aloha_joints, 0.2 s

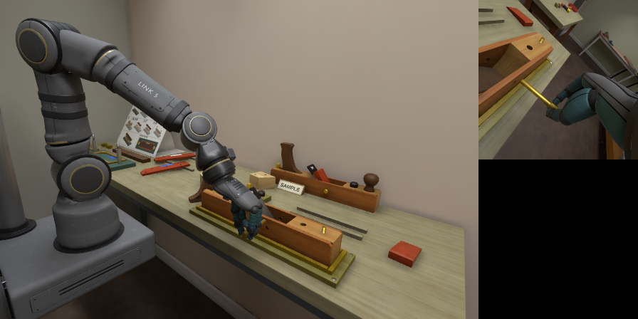R joints 7 -8 -53 130 -46 27 67, 220 -356 66, 9 1 -100, 0 -100 -1, 3, tips 13 29 104, 13 50 105, 5 38 53. Torso joints 500. Base. Camera -122 -622 335, 74 62 -27, 65 -76 3
[0.118, -0.147, -0.932, 2.270, -0.803, 0.477, 1.161, 0.03, 0.013, 0.029, 0.104, 0.013, 0.050, 0.105, 0.005, 0.038, 0.053, 0.500, 0.000, 0.000, 0.000]

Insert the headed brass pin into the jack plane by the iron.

[0.142, -0.091, -0.923, 2.309, -0.852, 0.393, 1.238, 0.00, 0.014, 0.042, 0.099, 0.015, 0.036, 0.100, 0.005, 0.038, 0.053, 0.500, 0.000, 0.000, 0.000]
